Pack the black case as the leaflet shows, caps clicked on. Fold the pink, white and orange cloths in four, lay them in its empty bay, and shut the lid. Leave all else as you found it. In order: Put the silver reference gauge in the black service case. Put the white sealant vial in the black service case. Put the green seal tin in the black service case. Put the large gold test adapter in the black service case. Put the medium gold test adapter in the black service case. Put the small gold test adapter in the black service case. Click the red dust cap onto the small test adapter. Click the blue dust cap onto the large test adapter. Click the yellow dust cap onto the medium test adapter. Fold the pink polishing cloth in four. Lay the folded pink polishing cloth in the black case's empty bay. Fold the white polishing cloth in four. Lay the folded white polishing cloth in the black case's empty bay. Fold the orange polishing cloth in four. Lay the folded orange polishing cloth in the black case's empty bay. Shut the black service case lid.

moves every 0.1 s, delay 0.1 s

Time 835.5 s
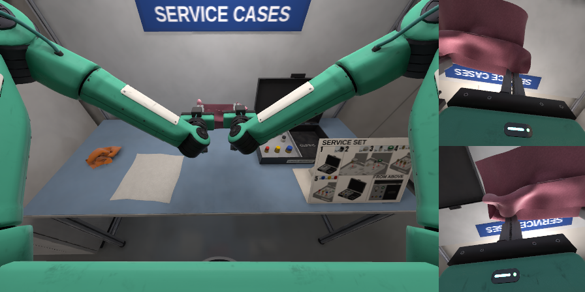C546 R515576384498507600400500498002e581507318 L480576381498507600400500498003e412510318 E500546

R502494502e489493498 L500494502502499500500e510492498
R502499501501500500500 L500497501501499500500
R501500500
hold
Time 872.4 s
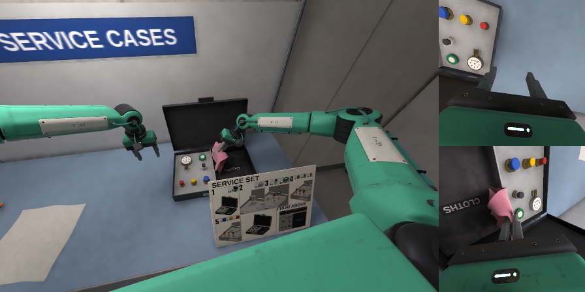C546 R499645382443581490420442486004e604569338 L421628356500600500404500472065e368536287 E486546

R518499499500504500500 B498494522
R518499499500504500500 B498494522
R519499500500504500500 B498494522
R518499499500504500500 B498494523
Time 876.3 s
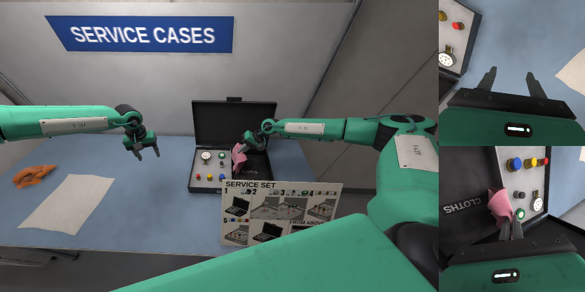C546 R524647381442581501419442502004e624567325 L421628356500600500404500472065e368536287 E486546

R504503499
R504502498
R504502498
R504503498
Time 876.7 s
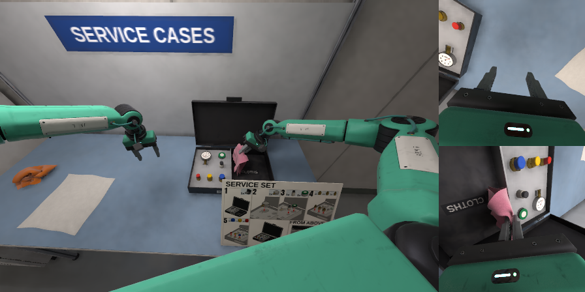C546 R526649381442581501419442502004e625568324 L421628356500600500404500472065e368536287 E486546

R504503499
R503503499
R503502499
R504502498501501500500
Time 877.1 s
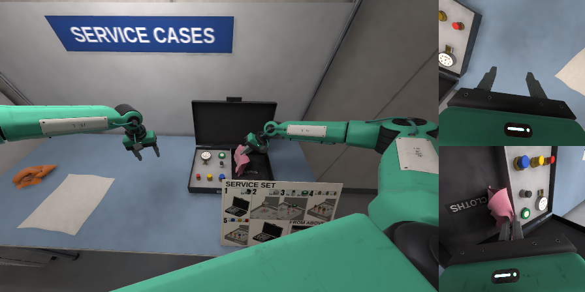C546 R528650381442581501419442502004e625569324 L421628356500600500404500472065e368536287 E486546

R504503498
R503503498
R503503499
R504503499
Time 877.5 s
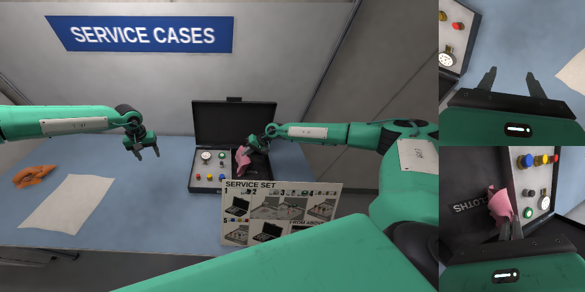C546 R530652381442581502419442502004e626569323 L421628356500600500404500472065e368536287 E486546

R504503498
R503503498
R503503499
R503503499
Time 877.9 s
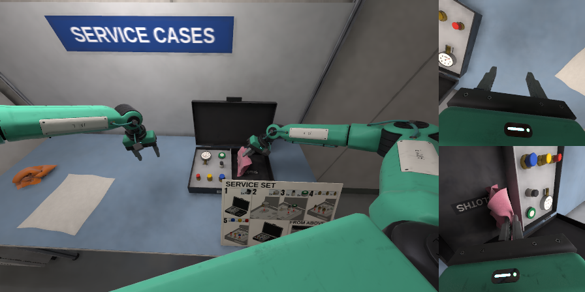C546 R531654380442581502419442502004e626570322 L421628356500600500404500472065e368536287 E486546

R503503498
R503503498
R503503499
R503503499
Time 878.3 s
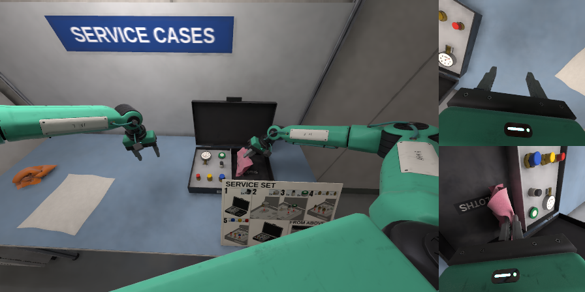C546 R533656380442581502419442502004e627571322 L421628356500600500404500472065e368536287 E486546

R504503498
R504503498
R503503499
R502503499
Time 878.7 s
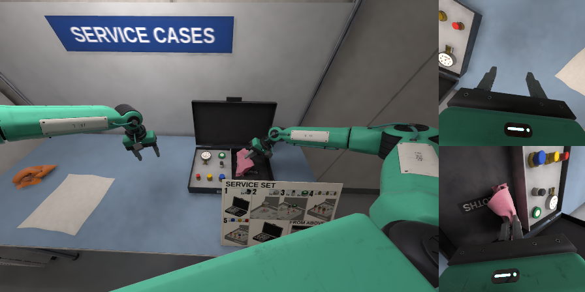C546 R535658380442581502419442502004e627572321 L421628356500600500404500472065e368536287 E486546

R503503499
R503503499
R503503498
R503503498
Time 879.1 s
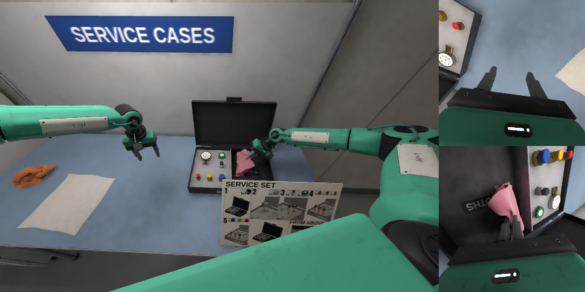C546 R536660380442581502419442502004e628573320 L421628356500600500404500472065e368536287 E486546

R503503499
R503503499
R503503499
R503503499
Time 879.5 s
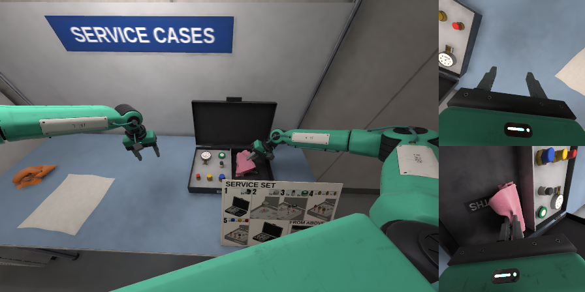C546 R538662380442581502419442502004e628573320 L421628356500600500404500472065e368536287 E486546

R503503498
R503503498
R503503499
R503503499
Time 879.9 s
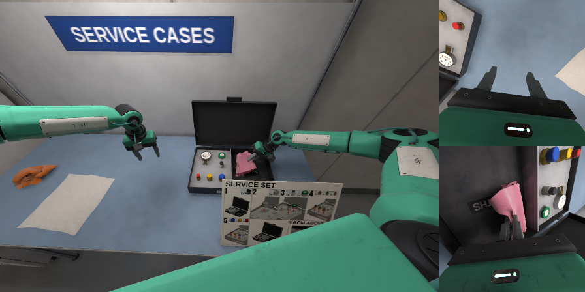C546 R539663380442581502419442502004e628574320 L421628356500600500404500472065e368536287 E486546

R503503499
R503503498
R503503498
R504503498
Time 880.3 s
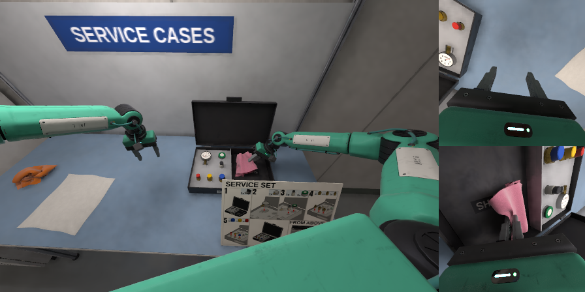C546 R541665380442581502419442502004e629575319 L421628356500600500404500472065e368536287 E486546

R504503499
R503503499
R503503499
R503503499
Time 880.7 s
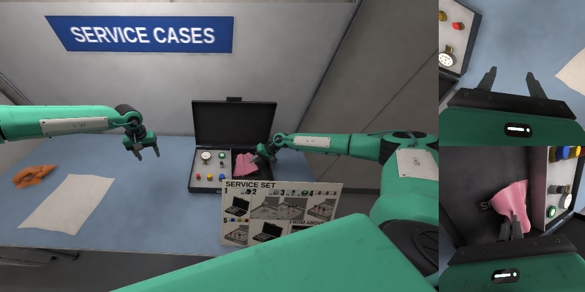C546 R543667380442581502419442502004e629576319 L421628356500600500404500472065e368536287 E486546

R504503498
R504503498e498500502
R503502499
R503502499
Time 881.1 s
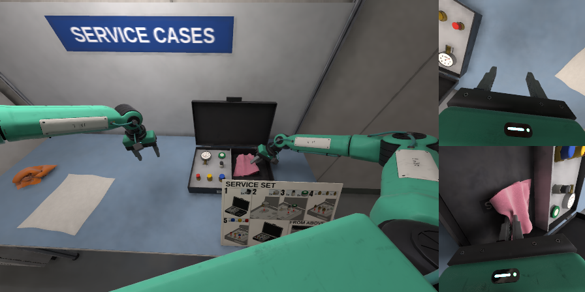C546 R545669380442581502419442502004e629576318 L420628356500600500404500472065e368536287 E486546

R503503498
R504503499
R504502499
R503502499
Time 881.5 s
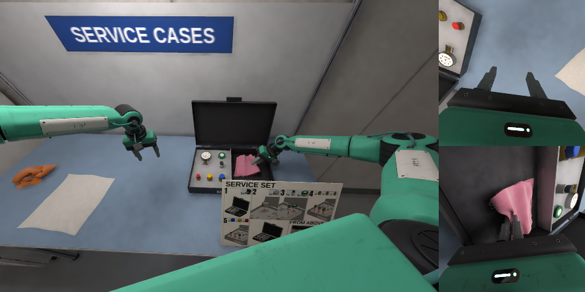C546 R546671380442581502419442502004e629577318 L421628356500600500404500472065e368536287 E486546

R503503499
R503503498
R504502498
R504502499
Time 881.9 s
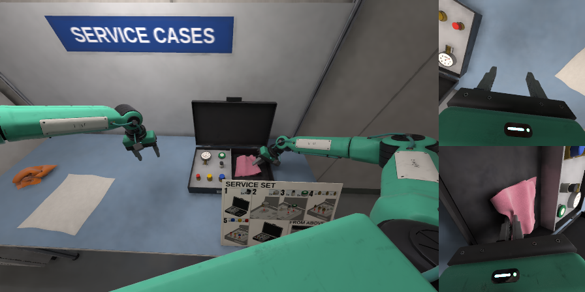C546 R548673380442581502419442502004e630578317 L421628356500600500404500472065e368536287 E486546

R504503499
R503503498
R502501499
R501499499
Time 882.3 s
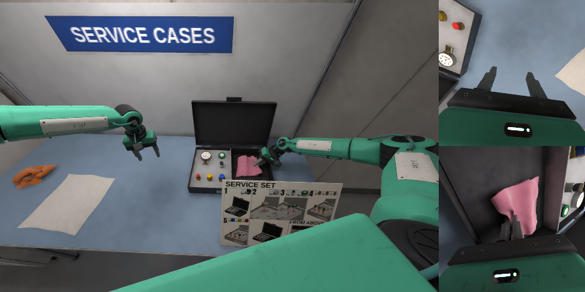C546 R550675380442581502419442502004e630578317 L420628356500600500404500472065e368536287 E486546

hold
hold
R499499499
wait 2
R498499499
hold
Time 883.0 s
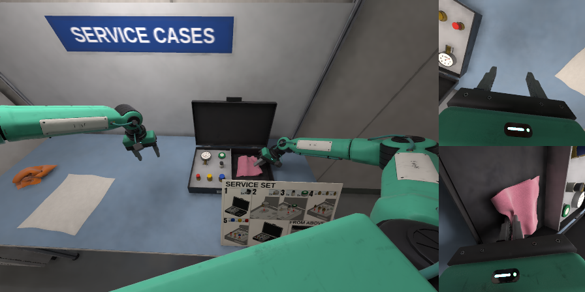C546 R550675380442581502419442502004e630578317 L420628356500600500404500472065e368536287 E486546

R499498499
hold
hold
R500499499500500500514
hold
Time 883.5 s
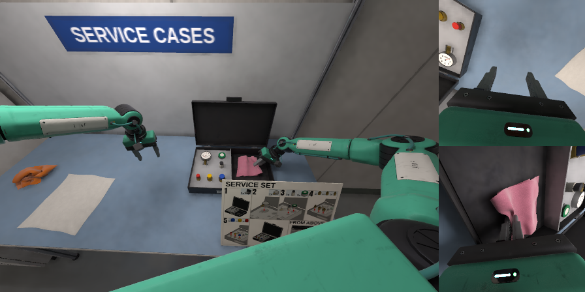C546 R550675380442581502419442502004e630578317 L421628356500600500404500472065e368536287 E486546

R499499499
hold
hold
hold
R501496499
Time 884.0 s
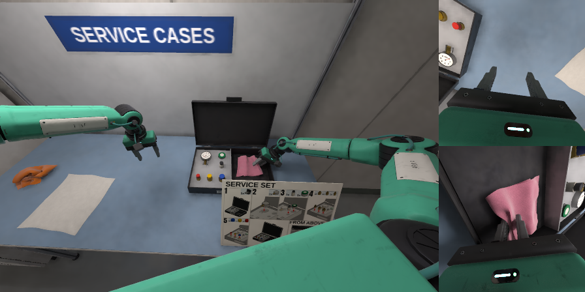C546 R550675380442581502419442502018e630579317 L421628356500600500404500472065e368536287 E486546

R503493498
R506488498
R508484499
R508480498
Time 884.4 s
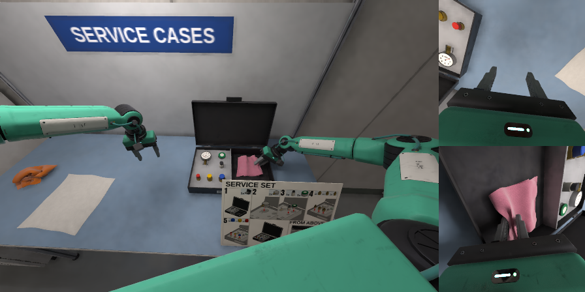C546 R552670380442581502419442502018e632576315 L421628356500600500404500472065e368536287 E486546

R508478496500500499505
R505477494500500495500
R501476493499499491504
R498476492499499489500e499482505
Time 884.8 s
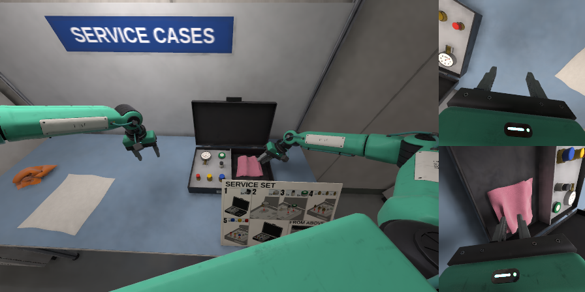C546 R555661378448585501415448502027e635570313 L420628356500600500404500472065e368536287 E486546

R497477491499500489504e499482504
R497477491500500489500
R497477491500500489505
R497477491499500489500
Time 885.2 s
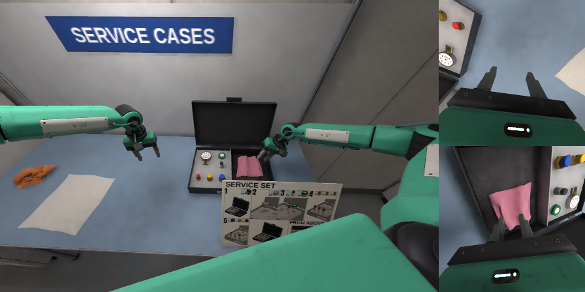C546 R554651375463593501407463502036e636564313 L420628356500600500404500472065e368537287 E486546

R497477491499500489503
R497479492500500490500
R497482493500500492500
R498487494499500494500
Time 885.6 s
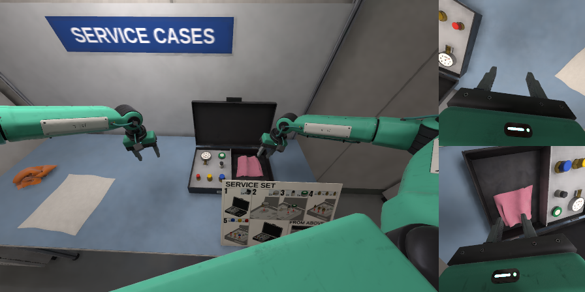C546 R553642372477597501403477503039e635560315 L421628356500600500404500472065e368537287 E486546

R499491496
R499496498500499498500
hold
R499499498500500500500
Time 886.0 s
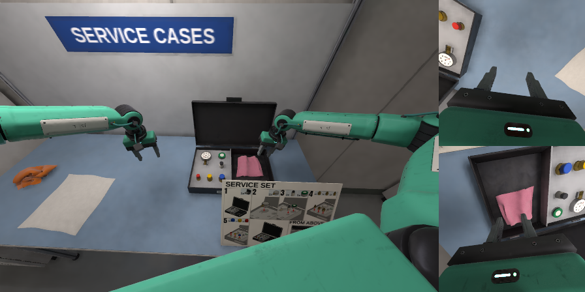C546 R553640371480598500402480502039e634559316 L420628356500600500404500472065e368536287 E486546

hold
hold
R500499499500502500500
R499500500500504500504
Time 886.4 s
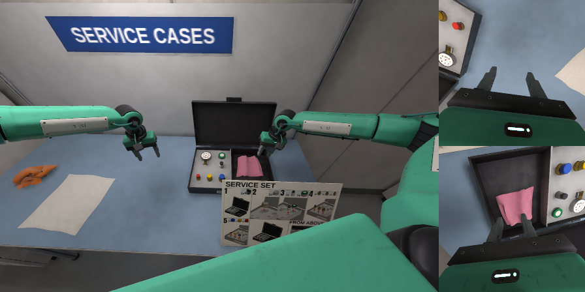C546 R553640371480598500402480503039e634559315 L421628356500600500404500472065e368536287 E486546

R499502501499507499500
R499504502499511499507e495498507
R499505502499514499500
R500504503499516498509
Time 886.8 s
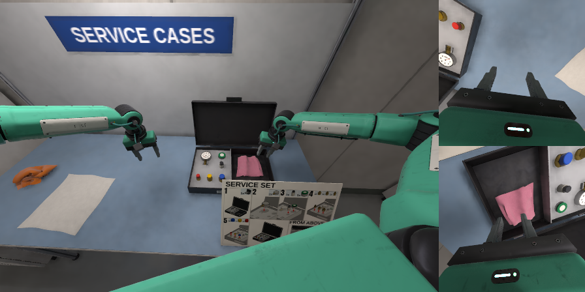C546 R552642372481598502404481519043e633558317 L420628356500600500404500472065e368536287 E486546

R500505502498517498500
R500506502498517498503
R500505503499516498500
R499505503499516498503
